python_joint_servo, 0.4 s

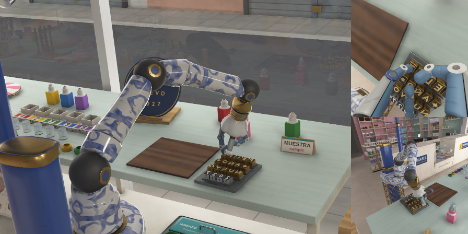R joints 7 53 -42 75 53 81 44, 563 -196 49, 8 37 -92, -18 -91 -38, 10, tips 0 -1 147, 16 10 108, -17 10 109. Torso joints 528. Base. Camera -1085 -831 938, 83 41 -39, 41 -91 -9
arm.servo_j([0.129, 0.927, -0.728, 1.301, 0.922, 1.413, 0.767])
arm.gripper.move(0.010)
arm.move_thumb(0.000, -0.001, 0.147)
arm.move_index(0.016, 0.010, 0.108)
arm.move_middle(-0.017, 0.010, 0.109)
torso.move(0.528)
base.move(0.000, 0.000, 0.000)

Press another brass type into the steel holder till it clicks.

arm.servo_j([0.136, 0.951, -0.714, 1.304, 0.933, 1.387, 0.755])
arm.move_thumb(0.000, 0.000, 0.146)
arm.move_middle(-0.017, 0.009, 0.109)
